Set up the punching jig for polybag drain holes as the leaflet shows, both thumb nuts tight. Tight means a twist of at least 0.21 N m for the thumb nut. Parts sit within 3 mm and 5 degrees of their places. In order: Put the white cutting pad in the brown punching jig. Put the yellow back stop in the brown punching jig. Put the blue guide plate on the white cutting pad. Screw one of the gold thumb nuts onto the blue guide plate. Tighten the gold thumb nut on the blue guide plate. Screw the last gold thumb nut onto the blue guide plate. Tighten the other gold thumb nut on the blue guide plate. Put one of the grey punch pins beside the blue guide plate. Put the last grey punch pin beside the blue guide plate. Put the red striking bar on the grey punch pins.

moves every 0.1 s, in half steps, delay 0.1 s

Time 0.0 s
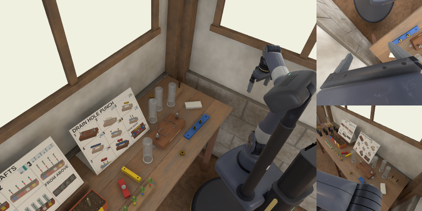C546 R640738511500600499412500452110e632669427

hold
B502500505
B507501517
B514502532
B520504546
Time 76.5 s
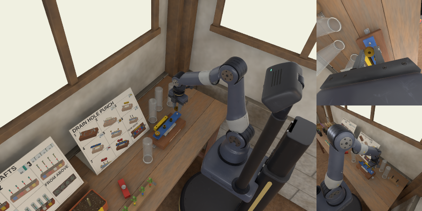C546 R534786514500600500574500432029e584675470

hold
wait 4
R504508501
R509516502
R509522502
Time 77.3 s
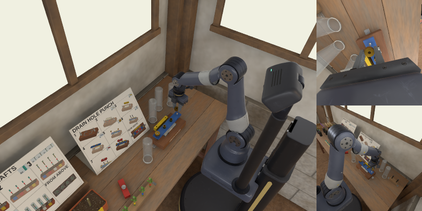C546 R534787514500600500574500432029e584675470

R507524501
R506524500
R503524500
R502524501
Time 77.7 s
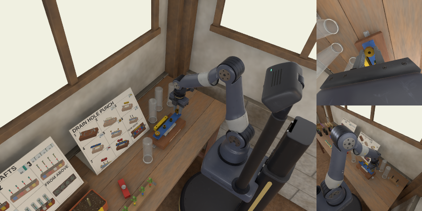C546 R535792514500600500574500432029e582676472

R500518500
R500508500
hold
hold
R500508500500544500500
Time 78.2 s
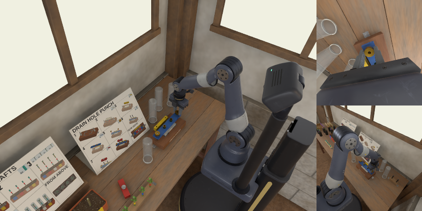C546 R535795514501600500574499432029e580677474

R500508500500590500500
R500506500500608500500
R500506500500610500500
R499506502500610500500
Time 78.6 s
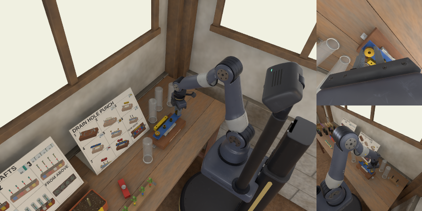C546 R535795514501600500529500404029e580677474

R499506502500610500500
R500506503500610500500
R500506503500610500500
R500506503500612500500
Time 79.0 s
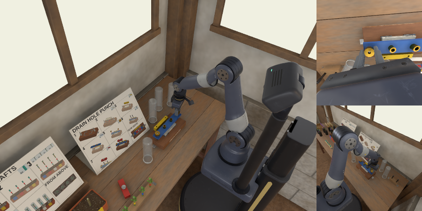C546 R535795514500600500441500419029e580677474

R499506504500610500500
R499506504500608500500
R500506506500608500500
R502506504502612501500
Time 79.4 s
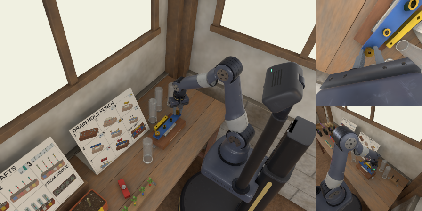C546 R535795514500600499403500477029e580677474

R502506504502612501500
R502506504500610500500
R503506505500612500500
R503506505500610500500
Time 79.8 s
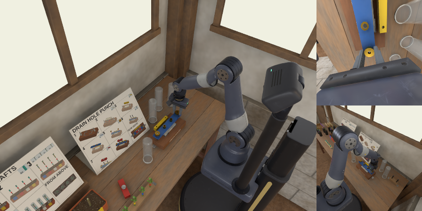C546 R535795514500600500417500556029e580677474

R505506504500610500500
R505506504500610500500
R505506504500610500500
R505506504501608498500
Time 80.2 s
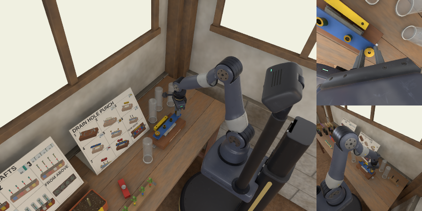C546 R535795514499600500485500599029e580677474

R503506503500604497500
R504506501498566499500
R504506501500524500500
hold
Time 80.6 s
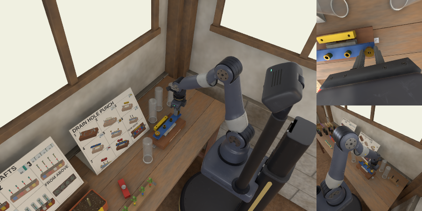C546 R535795514500600500550500587029e580677474

hold
R504506501500500500510
R504506501500500500508
hold
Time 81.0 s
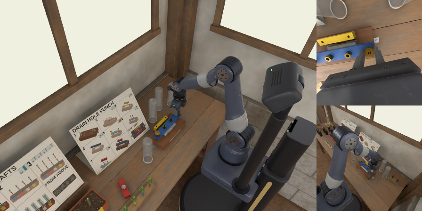C546 R535796514500600500552500586038e580677474

hold
R500498500500492500500
R500498500500456500500
R503498500500418500500
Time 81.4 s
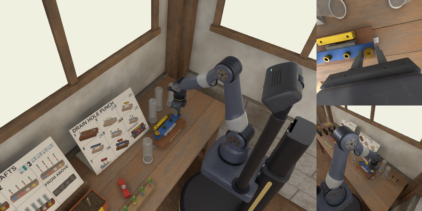C546 R535796514500600500550500587037e580677474

R503500500501400498500
R500500500501396498500
R500500500500396500500
R503498500500394500500
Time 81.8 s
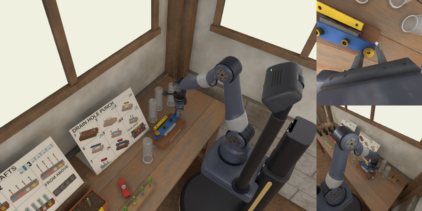C546 R535796514500600500474500597037e580677474

R503498500500394500500
R500500500500396500500
R500500500500396500500
R501500498500396500500
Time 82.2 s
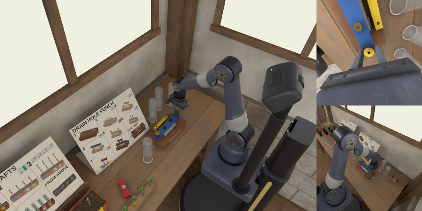C546 R535796514500600500418500558037e580677474

R501500498500398500500
R502500501500396500500
R502498501500396500500
R503498500500396500500
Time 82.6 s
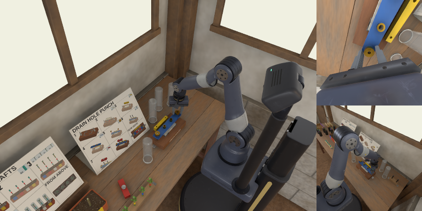C546 R535796514500600500401500484037e580677474

R501500498500394500500
R500500500500396500500
R500500500500396500500
R503498500500396500500
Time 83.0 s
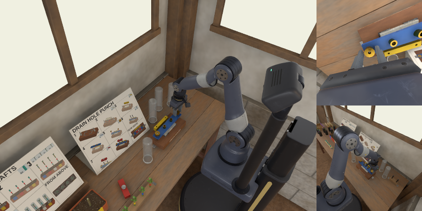C546 R535796514500600500450500413037e580677474

R503498500500396500500
R502500501502396501500
R500500500502396501500
R501500498500396500500
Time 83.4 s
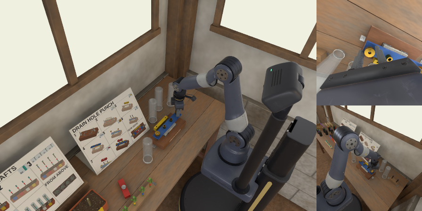C546 R535796514500600500517500401037e580677474

R501498498500394500500
R502498501500394500500
R502500501503398500500
R502500501502398501500
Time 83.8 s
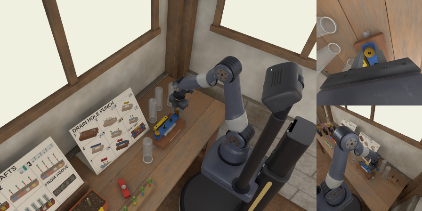C546 R535796514500600500587499451037e580677474

R501498498500396500500
R501498498500394500500
R500500500500396500500
R502500501500404500500
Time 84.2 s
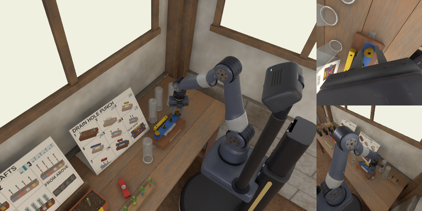C546 R535796514500600500599500517037e580677474

R502500501500440500500
R503500500502478501500
hold
R501498498500500500485
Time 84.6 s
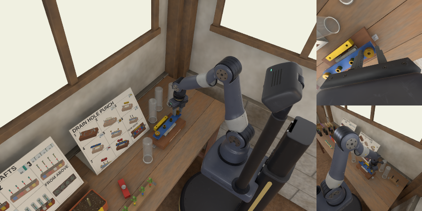C546 R535796514500600500580500559037e580677474

hold
hold
hold
R502500501500508500500
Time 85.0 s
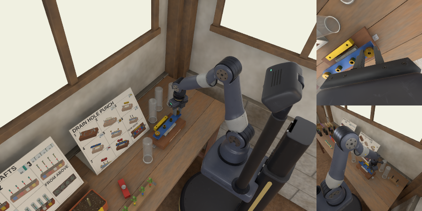C546 R535796514500600500580500560028e580677474

R502500501500544500500
R502500501500582500500
R502500501500602500500
R502500501500604500500
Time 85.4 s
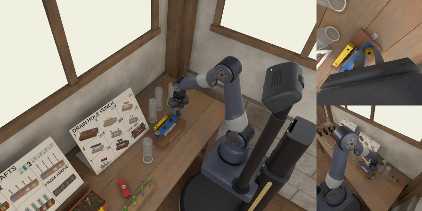C546 R535796514500600500595500531028e580677474

R502500501500602500500
R502498501500604500500
R502498501499606502500
R502498501499606502500
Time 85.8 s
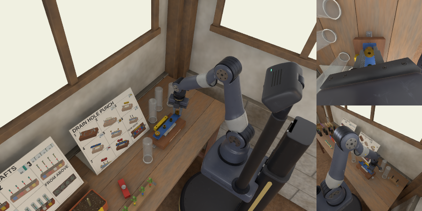C546 R535796514501600500589500455028e580677474

R502498501500604500500
R502498501500602500500
R502498501500604500500
R502498501500606500500
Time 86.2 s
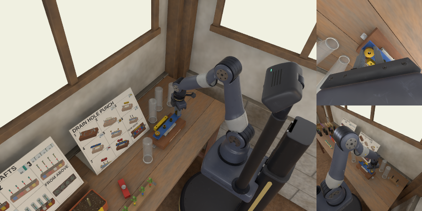C546 R535796514500600500522500403028e580677474

R500498503499604502500
R500498503499602502500
R500498503500604500500
R500498503500604500500
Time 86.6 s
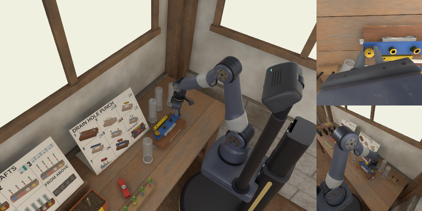C546 R535796514500600500455500411028e580677474

R500498503499602502500
R500498503500604500500
R502498504500606500500
R502498504500604500500
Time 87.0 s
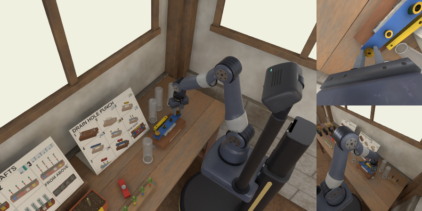C546 R535796514501600500405500469028e580677474

R502498504500604500500
R502498504500602500500
R502498504500602500500
R502498504500604500500
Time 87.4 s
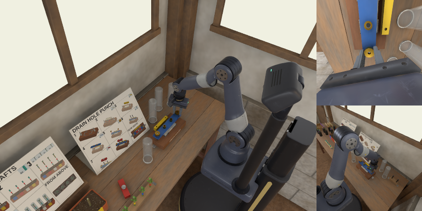C546 R535796514500600499411500545028e580677474

R502498504500606500500
R503498503500602500500
R503498503500604500500
R503498503500604500500
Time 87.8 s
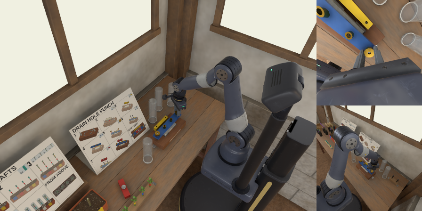C546 R535796514500600500469500595028e580677474

R503498503500606500500
R503498503500596500500
R503498503500558500500
R503496503500520500500
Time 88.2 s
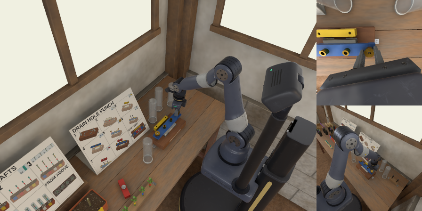C546 R535796514500600500544500590028e580677474

R503496503500504500500
hold
R503496503500500500510
hold
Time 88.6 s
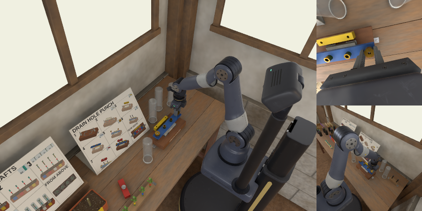C546 R535796514500600500552500585028e580677474

R503498500
hold
R501500498500492500500
R500500500500456500500
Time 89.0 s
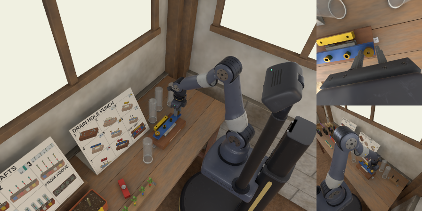C546 R535796514500600500552500585038e580677474

R500500500500416500500
R503498500500400500500
R503498500500396500500
R500500500500396500500
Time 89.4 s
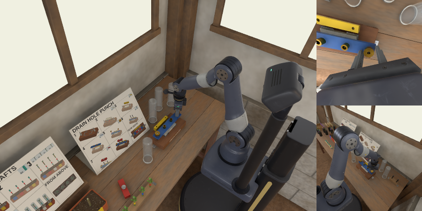C546 R535796514500600500493500600038e580677474

R500500500500396500500
R503498500502396501500
R503498500502398501500
R501500498500394500500
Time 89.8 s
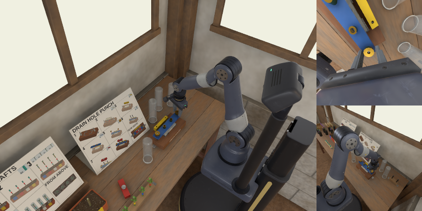C546 R535796514500600500432500573038e580677474

R500500500500396500500
R502500501500396500500
R502498501500396500500
R501498498500396500500
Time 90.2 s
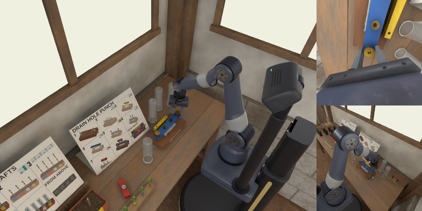C546 R535796514500600500400500503038e580677474

R501500498500396500500
R502500501502396501500
R502500501502396501500
R503498500501396498500
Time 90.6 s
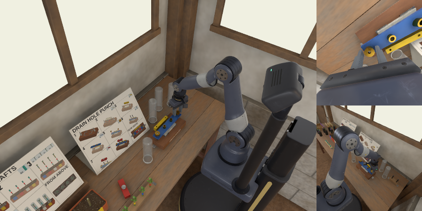C546 R535796514500600500427500431038e580677474

R501498498501396498500
R500500500500394500500
R500500500500396500500
R502498501500398500500
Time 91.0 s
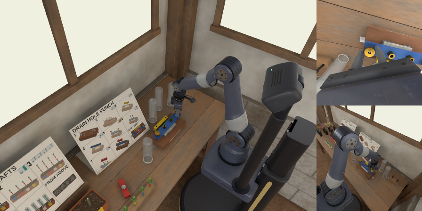C546 R535796514500600500498500400038e580677474

R503498500500396500500
R501500498502396501500
R501500498502398501500
R500498500500394500500
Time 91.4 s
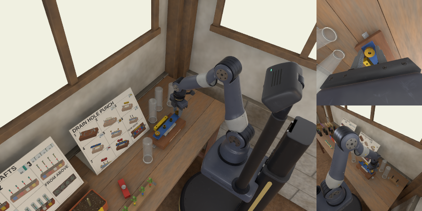C546 R535796514500600500576500434038e580677474

R502498501500396500500
R502500501500396500500
R503500500500404500500
R501500498500438500500
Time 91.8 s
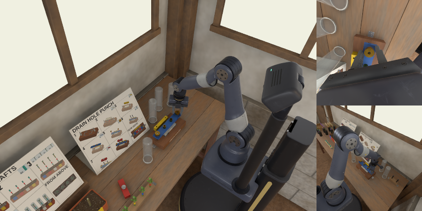C546 R535796514500600500600500497038e580677474

hold
hold
R502498501502500501485
hold
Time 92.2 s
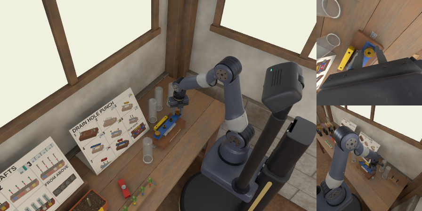C546 R535796514501600500597500524038e580677474

hold
hold
R503500500498508499500
R503500500498544499500
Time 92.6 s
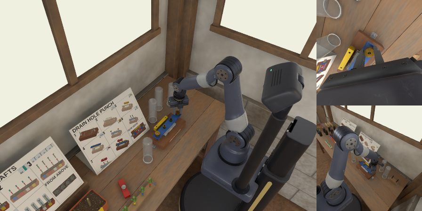C546 R535796514500600500597500524028e580677474

R503500500500584500500
R503500500500600500500
R503500500500602500500
R501500498500606500500
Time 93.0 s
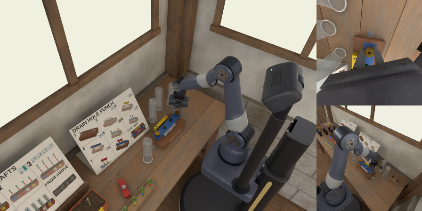C546 R535796514500600500597500474028e580677474

R500500500500606500500
R500500500499604502500
R500500500499604502500
R500500500500604500500
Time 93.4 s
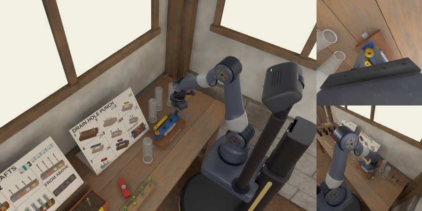C546 R535796514500600500549500413028e580677474

R499498502500602500500
R499498502499604502500
R500498503499604502500
R500498503499604502500
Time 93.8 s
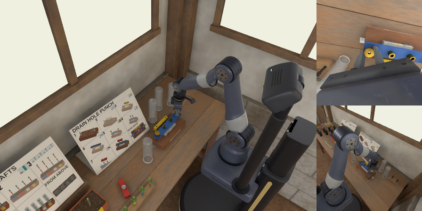C546 R535796514501600500474500404028e580677474

R500498503499604502500
R500498503500604500500
R499498504500604500500
R500498506500606500500
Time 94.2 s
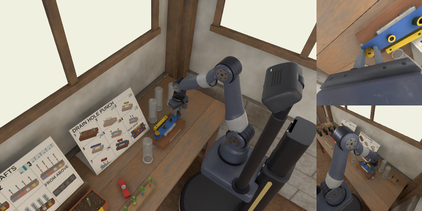C546 R535796514501600500413500450028e580677474

R500498506502606501500
R502498504502604501500
R502498504502604501500
R502498504500604500500
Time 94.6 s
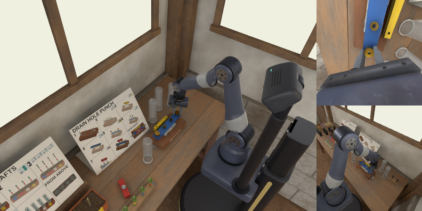C546 R535796514500600499407500536028e580677474

R503498505500606500500
R503498505500606500500
R505498504500602500500
R505498504501604498500
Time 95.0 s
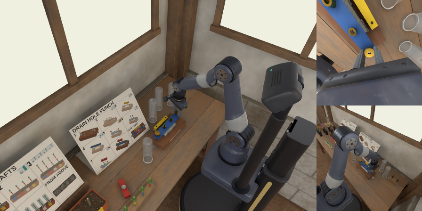C546 R535796514500600499459500591028e580677474

R505498504501604498500
R505498504500604500500
R503498503500598500500
R504498501500560500500
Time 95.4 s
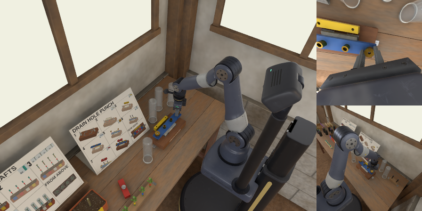C546 R535796514500600500527500596028e580677474

hold
hold
hold
R504498501500500500510
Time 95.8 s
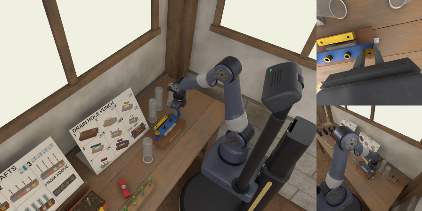C546 R535796514500600500552500586028e580677474

hold
hold
hold
R500498500500476500500
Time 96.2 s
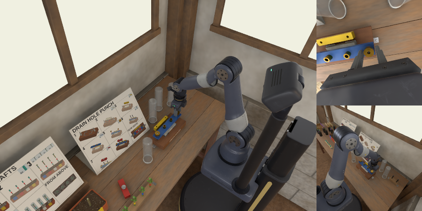C546 R535796514500600500552500585038e580677474

R500498500500434500500
R502500501500406500500
R503500500501398498500
R501498498501396498500
